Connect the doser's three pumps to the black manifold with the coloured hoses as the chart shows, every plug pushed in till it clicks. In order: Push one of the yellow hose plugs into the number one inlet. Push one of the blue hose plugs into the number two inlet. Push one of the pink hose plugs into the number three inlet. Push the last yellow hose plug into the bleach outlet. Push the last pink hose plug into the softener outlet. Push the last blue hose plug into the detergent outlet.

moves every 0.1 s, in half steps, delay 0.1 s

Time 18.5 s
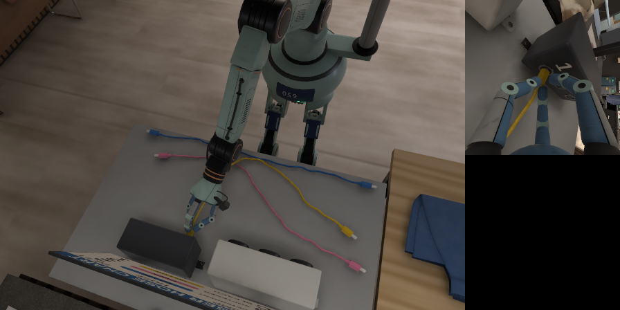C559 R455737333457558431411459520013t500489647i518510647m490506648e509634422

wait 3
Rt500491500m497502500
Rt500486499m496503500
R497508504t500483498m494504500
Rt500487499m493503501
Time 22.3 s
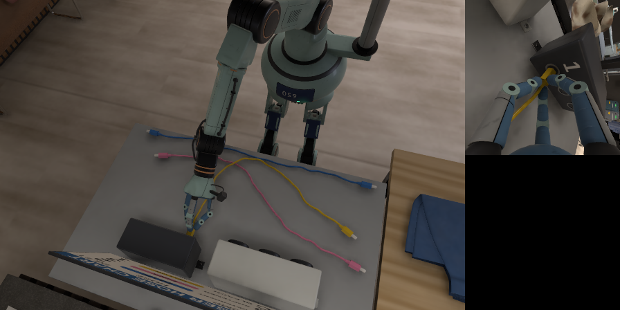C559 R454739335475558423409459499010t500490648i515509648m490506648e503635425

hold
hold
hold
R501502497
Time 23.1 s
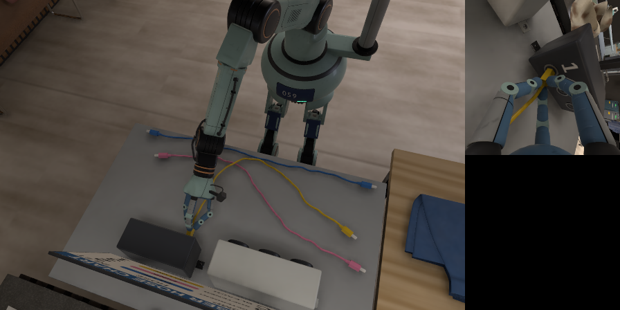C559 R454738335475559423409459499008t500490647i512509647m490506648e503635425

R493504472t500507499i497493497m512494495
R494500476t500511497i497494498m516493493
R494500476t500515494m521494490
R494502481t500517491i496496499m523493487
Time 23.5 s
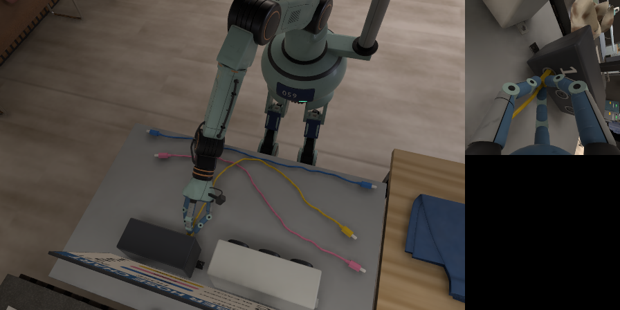C559 R454739333475559423409459498009t500489649i512505646m488505649e503636425

R492504482
R493504483497500499500t500505496i499502501m507497496
R495502487t500507495i497503501m510496494
R497502495t500509493i496503501m514494492
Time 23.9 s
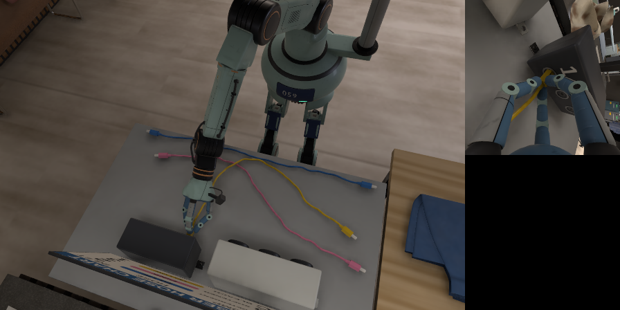C559 R454739333475559423408460498009t500489648i513506647m489506648e503636425

R502502503t500512492i495502499m517493490
R501500506t500515492i493500498m521492488
R502500508t500516493i491498496m521490488
hold
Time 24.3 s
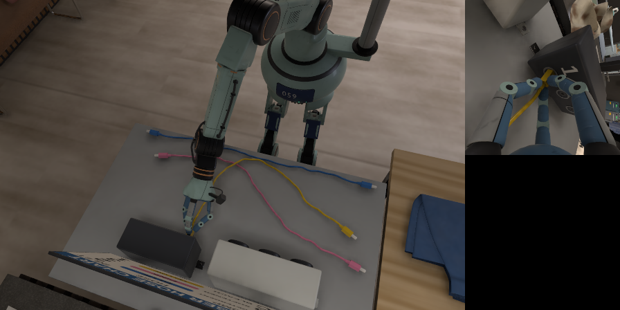C559 R454739333475558423409460499009t500491646i514510649m490508648e503636425

hold
Rt500499501i497495497m503493498
Ri496491495m505488496
Rt500499501i494488493m508483493
Rt500502499i494489494m512482490
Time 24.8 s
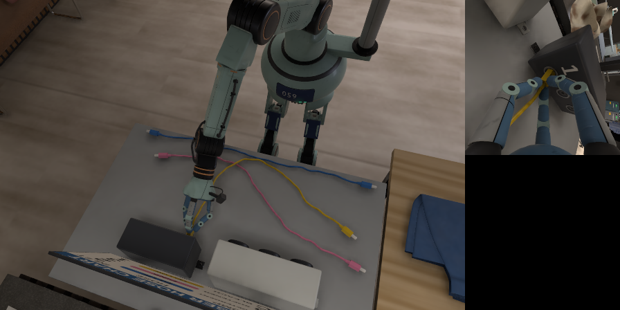C559 R454739333475558423409460499009t500490648i513508647m489508649e503636425

Rt500507497i493493496m515482488
R502502503t500512494i493498499m518484486
Rt500501496i505503498m512487489
Rt500496496i511506498m510488490
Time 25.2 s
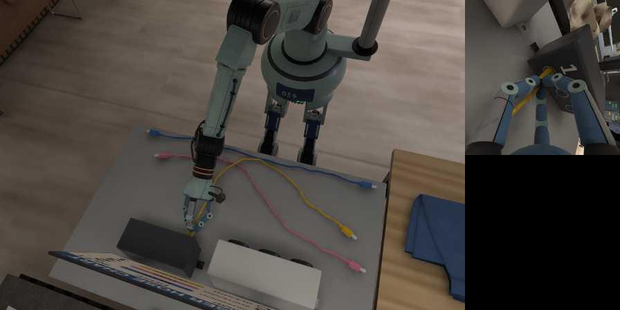C559 R454739334475558422409460499008t500487649i512502645m490503648e503636425

Rt500491496m508489491
Rt500490499i511507499m504491494
Rt500491503i504502501m499495499
Rt500500504i500500501m495499502
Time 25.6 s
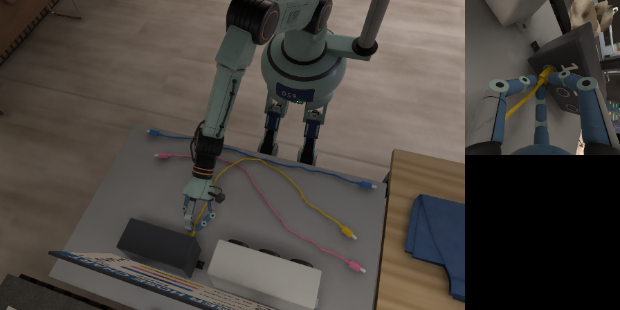C559 R453739334475558423408460499017t500480645i521507643m493500645e503636425

Rt500505503m491502505
Rt500506501m489505506
Rt500504500i499499500m491507505
Rt500503499i498501501m500505500
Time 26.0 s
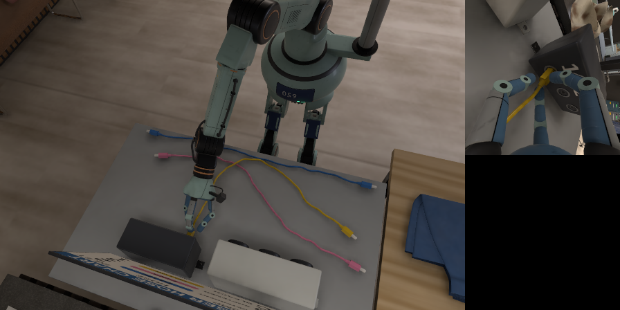C559 R454739334475559423408460499025t500479649i523508643m484502650e503635425

Rt500503498i497502502m505502497
Rt500503498i497502502m506500496
Ri497501502m503500497
R499498503t500501499i498501501
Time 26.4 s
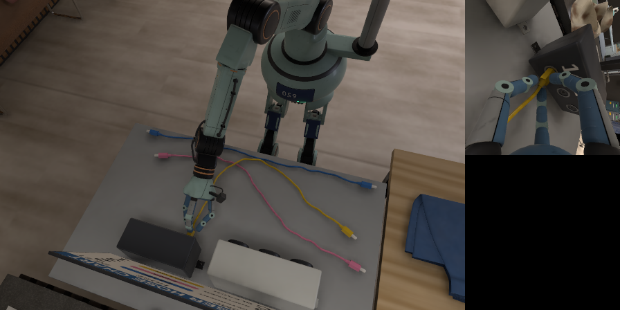C559 R454739334475559423408460499022t500482648i521509645m484507649e503635425

R502484515500502500500m500501499
R501468531500506500500t500501500
R497460548500516500500
R490458560498526501500
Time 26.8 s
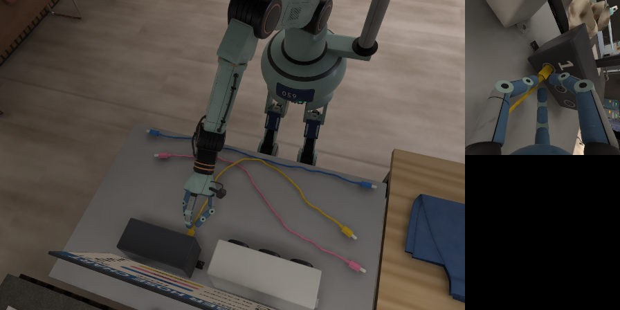C559 R454735337474558423408460501019t500484647i519510646m487507647e504631428

R482464567499534503500
R479472569499536503500
R477478565499538503500
R475482562499538503500
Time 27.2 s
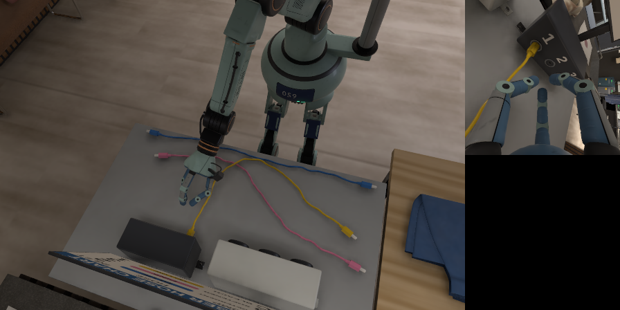C559 R451727352456557430411459522019t500485647i519511646m486508647e509621434

R475486562499540503500
R476488564499540503500
R478494563500540500500
R477496561500540500500
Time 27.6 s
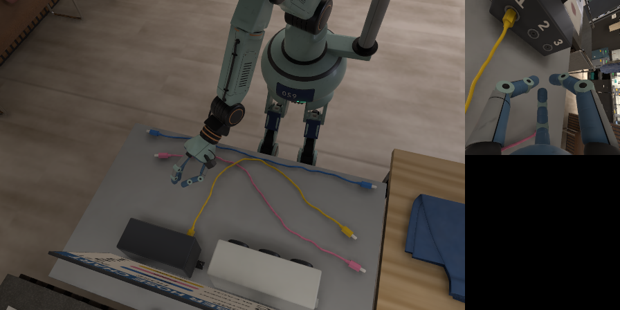C559 R446724364440556443420458544019t500485647i519511646m486508647e512616437

R478500563501538502500
R479504564501538502500
R477508565500540500500
R479510564500540500500
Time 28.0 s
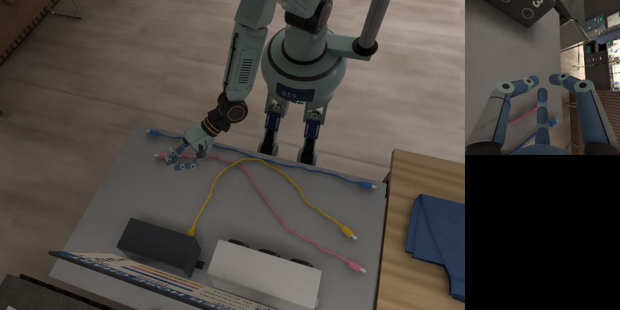C559 R440724379426556462435459564019t500485647i519511646m486508647e514615438

R480514566502540499500
R480518566502540499500
R480522566501540497500
R480526566501540497500
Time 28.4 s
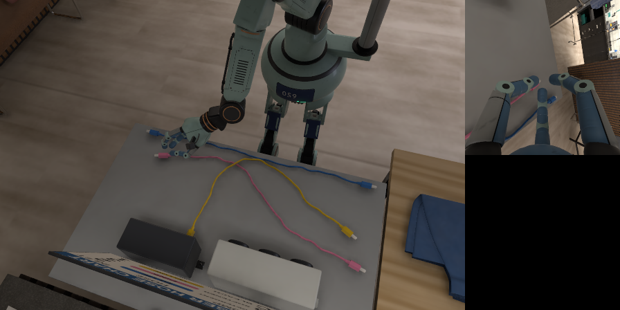C559 R435727396418556487459459582019t500485647i519511646m486508647e513616437

R478528567502540499500
R479532569502538499500
R477536565499534498500
R473542558499532498500
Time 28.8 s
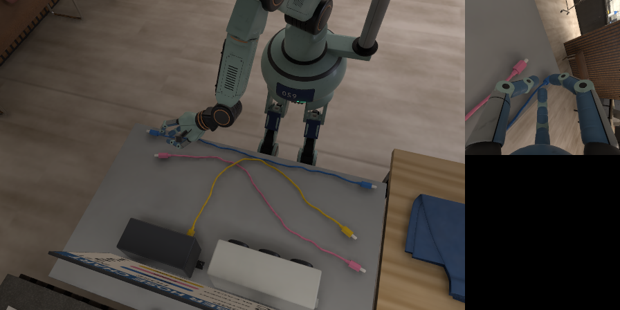C559 R430733411419558511483460590019t500485647i519511646m486508647e508621435

R476542543502522499500
R480536525502512499500
R489522513500506500500
hold
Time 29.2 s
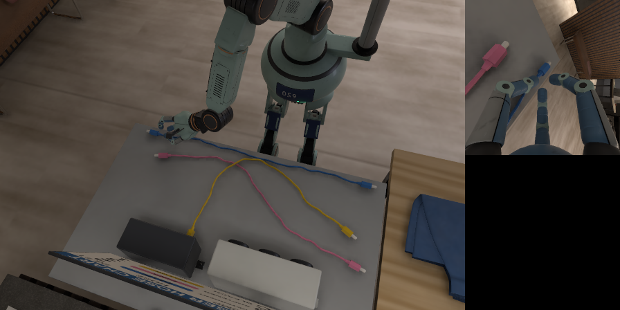C559 R425742421423559525498460591019t500485647i519511646m486508647e501628433

hold
hold
hold
R484508504
R470514508
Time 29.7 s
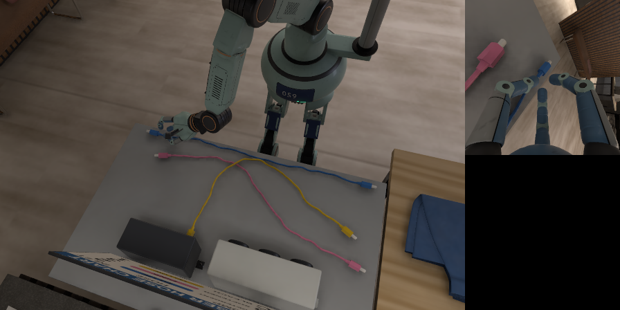C559 R425743422423559525499460592019t500485647i519511646m486508647e501629432

R470520508
R476522506
R485522506
R490516503
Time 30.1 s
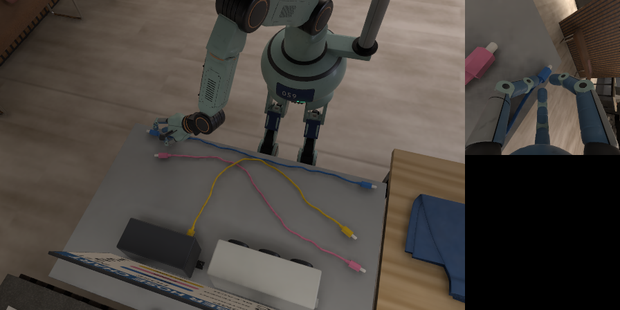C559 R419746423423559525500460592019t500485647i519511646m486508647e496633433

R497510502
hold
Rt500499500
Rt500498500
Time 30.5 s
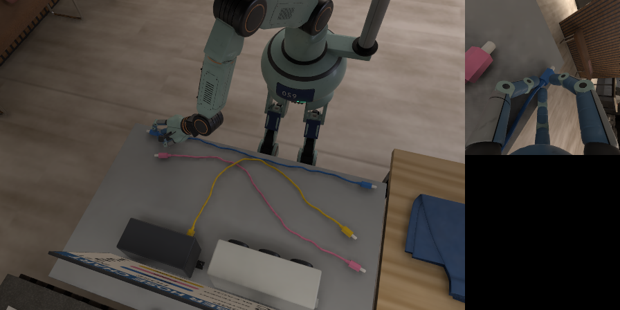C559 R418749424423559525499460592018t500485647i519511646m487508647e495635432

Rt500497500
hold
Rt500497501
Rt500497502
hold
R497500502t500497503
R495498503
hold
Rt500498501
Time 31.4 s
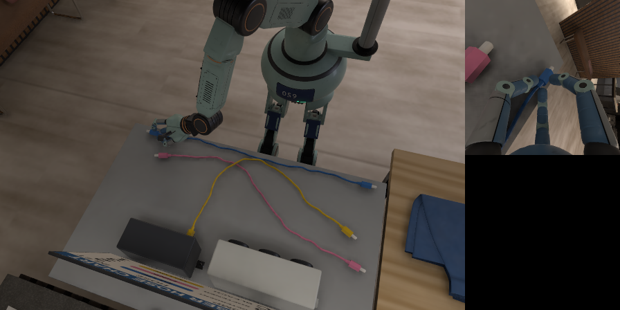C559 R417748424423559525499460592019t500484648i519511646m487508647e495634433

Rt500499499
Rt500500498
Rt500504498m506496500
Rt500515498
Rt500510500
Rt500509500m506497499
Rt500508498m509491496
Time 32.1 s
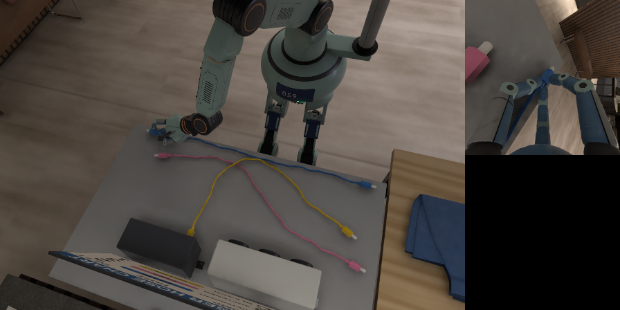C559 R417748424423559525499460592013t500491648i519511646m490508648e494634433

Rt500509497m512487494
Rt500508494m514483490
Rt500508492m516480486
Rt500509490m515479486
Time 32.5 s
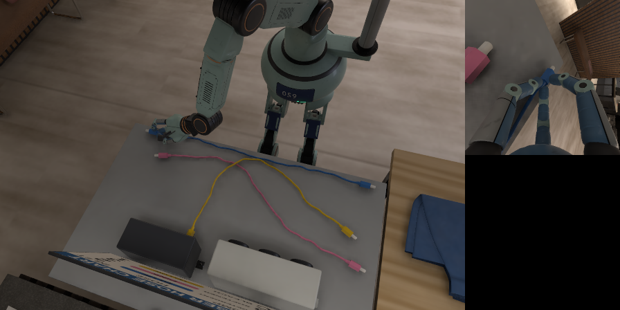C559 R417748424423559525499460592012t500491648i519511646m491508649e494634433

hold
hold
hold
hold
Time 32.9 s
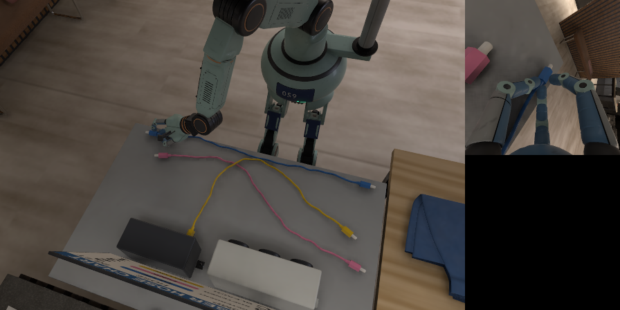C559 R417748424423559525499460592013t500487646i519511646m491503647e494634433

R501482497
R501460493500496500500
R503446480500488500500
R505438468501480502500
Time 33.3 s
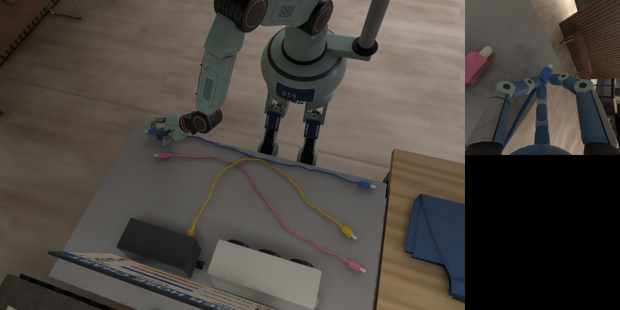C559 R417744423423559524498460592013t500487646i519511646m491503647e496631434

R506442453501472502500
R506452444500466500500
R506464444500464500500
R506472449500462500500
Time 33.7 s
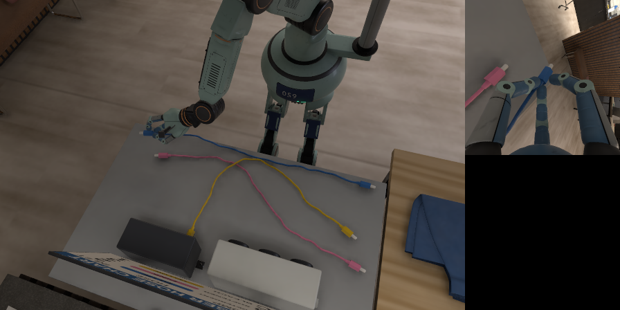C559 R418732413419558508480459589013t500487646i519511646m491503647e502622438

R505480451500462500500
R505484456500464500500
R504486457499464498500
R502490458499462498500
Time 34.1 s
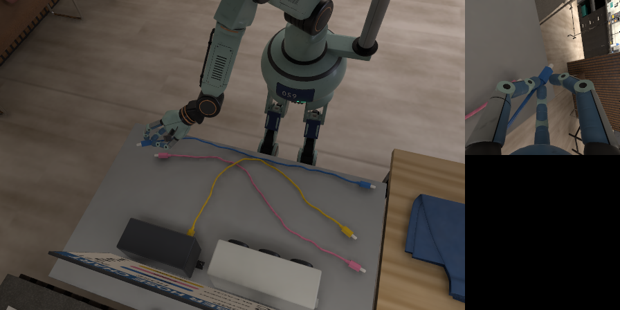C559 R420727402420558486457459580013t500487646i519511646m491503647e504618441

R503492460498460501500
R503492460498462501500
R502494462497462499500
R501496461497462499500
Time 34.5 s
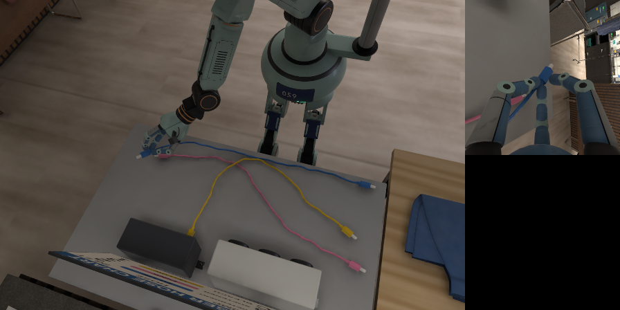C559 R421725394425558467438459567013t500487646i519511646m491503647e503617444

R502496462500462500500
R503498460500462500500
R505500459497462499500
R508500457497462499500
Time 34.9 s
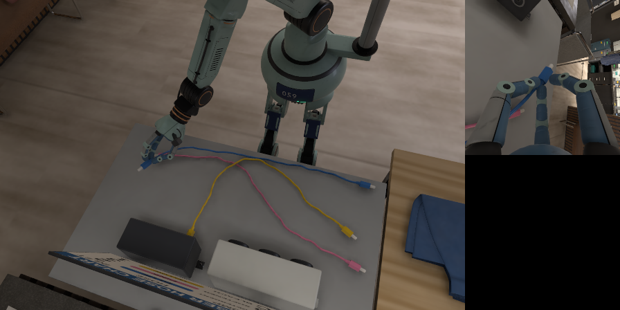C559 R422724383439558445421458544013t500487646i519511646m491503647e500617446

R512504455499462498500
R518508449499462498500
R530516438497462499500
R544522430498466501500
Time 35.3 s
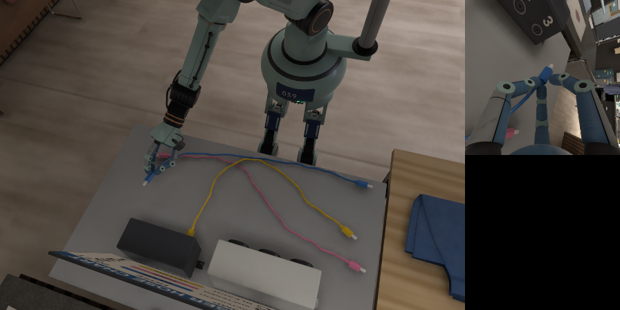C559 R425725373457558430411459521013t500487646i519511646m491503647e496621445

R557532430500478500500
R563538433500488500500
R551538440
R533536445499496498500
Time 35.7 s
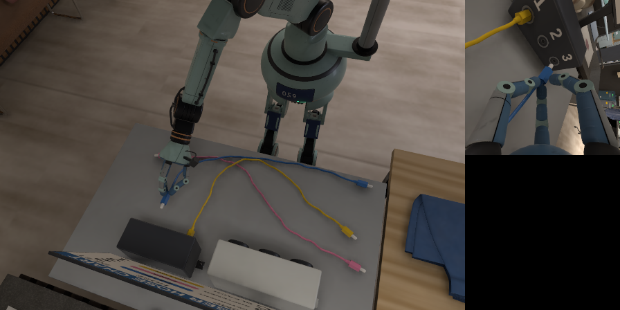C559 R435730359469557424409459505013t500487646i519511646m491503647e496627438

R518530454
R506522465
R501512481
hold
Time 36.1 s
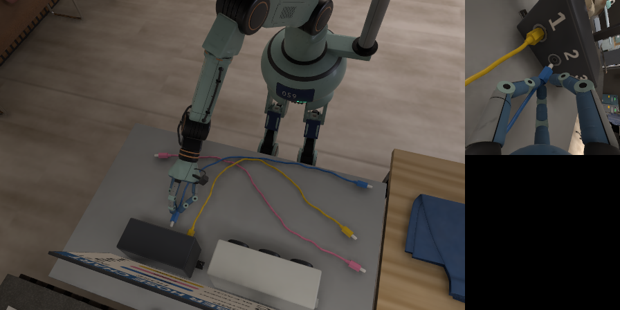C559 R441738348472558423409459503013t500487646i519511646m491503647e497634431

hold
hold
hold
R495500491503504501500
R493500483506508499500
